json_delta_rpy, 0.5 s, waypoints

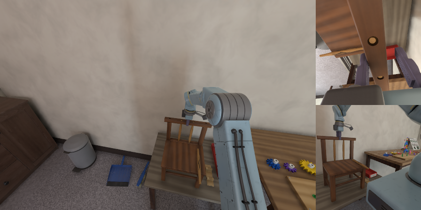R 641 135 938, 0 0 -100, 100 0 0, 43. Camera 26 202 1487, 81 17 -57, 20 -98 0

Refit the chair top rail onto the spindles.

{"arm": {"position": {"x": -16.4, "y": -1.9, "z": 29.2}, "rotation": {"roll": 0.1, "pitch": 0.1, "yaw": -4.9}, "grip": 0.56}}
